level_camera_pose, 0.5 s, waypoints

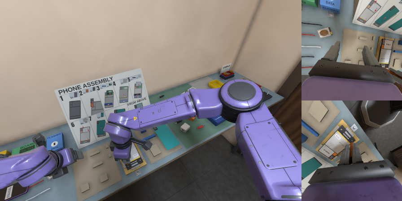R -96 557 278, 0 100 0, -4 0 -100, 11. L -309 540 261, -8 87 48, 89 -15 43, 70. Base. Camera 1450, 0 66 75, 100 0 0
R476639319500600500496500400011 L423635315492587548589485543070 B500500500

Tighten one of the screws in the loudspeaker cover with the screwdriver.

R476639320500600500568500427000
